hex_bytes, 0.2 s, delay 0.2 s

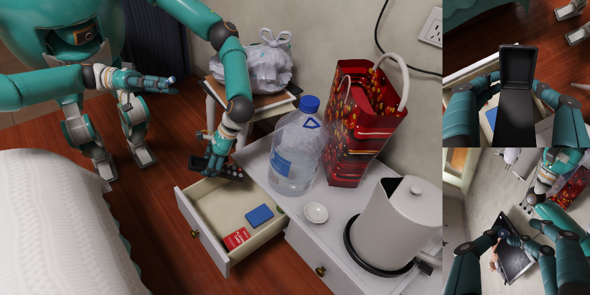R -141 388 585, 95 -4 -29, 26 58 77, 25, tips 0 -31 147, 12 29 147, -12 -8 135. L -56 664 555, -42 90 -4, -9 1 100, 43, tips 0 31 145, 12 -30 146, -12 -30 146. Camera 1086, -1 72 69, 100 2 0

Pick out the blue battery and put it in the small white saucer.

800800800800800800ED48008008008008008008008008007FC7FA807800800800C58800800800800800800800800800
